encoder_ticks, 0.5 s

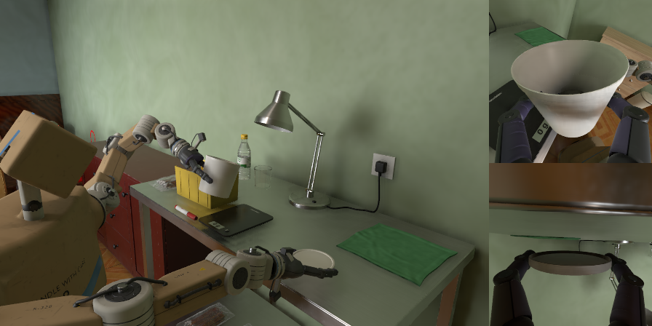R joints 98 -10 -94 41 -18 -3 6, 669 149 43, 65 69 -32, -72 69 0, 111, tips 0 -65 147, 0 63 147. L joints 45 110 6 129 -50 23 -125, 394 347 190, 77 -41 -49, -29 -91 31, 93, tips 0 57 146, 0 -53 147. Torso joints 322. Camera 545 -652 535, -6 96 -28, 100 7 1
3164,1935,983,2518,1842,2014,2115,111,0,-65,147,0,63,147,2557,3299,2118,3515,1484,2311,629,93,0,57,146,0,-53,147,322

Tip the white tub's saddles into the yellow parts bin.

3135,1932,924,2514,1898,2015,2137,104,0,-66,147,0,64,147,2630,3403,2100,3428,1361,2418,749,79,0,38,146,0,-24,145,321
